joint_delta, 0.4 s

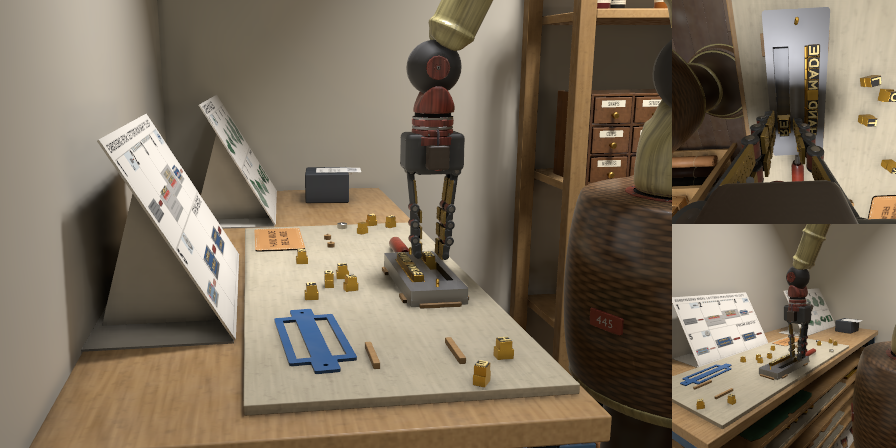R joints 28 3 39 112 0 26 -94, 398 -190 904, 0 0 -100, 92 -40 0, 27. Torso joints 240. Base. Camera 1088 714 1197, -48 -85 -22, -87 50 -1

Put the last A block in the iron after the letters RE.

R527492489500500520557499 B500500500
